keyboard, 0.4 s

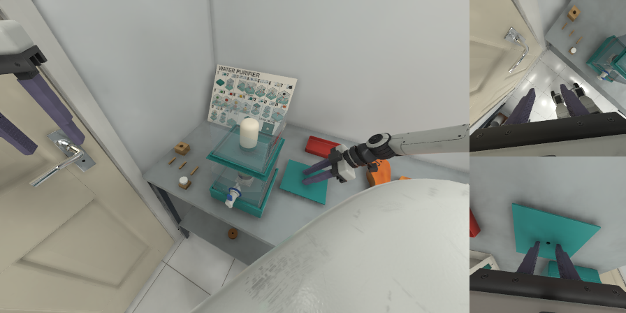R 286 543 408, -54 82 19, -31 1 -95, 40. L -328 200 230, 0 100 0, 94 0 35, 64. Base. Head -32 46. Camera 573, 0 72 69, 100 0 0

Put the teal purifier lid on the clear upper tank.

R> a10 s57
